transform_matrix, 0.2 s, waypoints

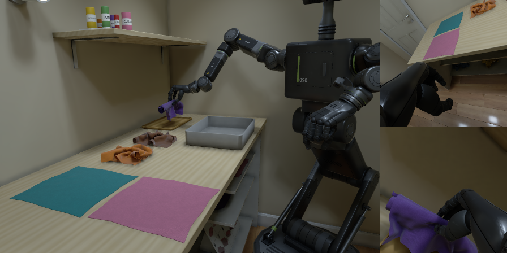R 332 -714 957, 38 -45 -81, 47 -66 59, 11, tips 15 24 125, 23 50 125, 3 50 127, -13 56 121, -28 49 109. L 424 241 944, 3 -13 -99, -90 42 -9, 19, tips 15 -23 124, 16 -70 125, 6 -43 74, -10 -40 66, -21 -39 59. Base. Camera 1149 658 1191, -55 -80 -24, -82 57 -2
right matrix: 0.798 0.467 0.381 0.332 0.601 -0.658 -0.454 -0.714 0.039 0.591 -0.806 0.957; gripper: 0.011; thumb: 0.015 0.024 0.125; index: 0.023 0.050 0.125; middle: 0.003 0.050 0.127; ring: -0.013 0.056 0.121; little: -0.028 0.049 0.109
left matrix: -0.431 -0.902 0.032 0.424 -0.896 0.423 -0.134 0.241 0.107 -0.086 -0.991 0.944; gripper: 0.019; thumb: 0.015 -0.023 0.124; index: 0.016 -0.070 0.125; middle: 0.006 -0.043 0.074; ring: -0.010 -0.040 0.066; little: -0.021 -0.039 0.059
base: 0.000 0.000 0.000

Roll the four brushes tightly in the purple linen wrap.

right matrix: 0.813 0.441 0.380 0.323 0.581 -0.657 -0.481 -0.747 0.037 0.612 -0.790 0.953; gripper: 0.000; thumb: 0.016 0.041 0.121; index: 0.021 0.042 0.122; middle: 0.004 0.044 0.124; ring: -0.012 0.055 0.122
left matrix: -0.431 -0.902 0.032 0.424 -0.896 0.423 -0.133 0.241 0.107 -0.086 -0.991 0.944; index: 0.016 -0.071 0.125; middle: 0.006 -0.044 0.074; ring: -0.010 -0.041 0.066
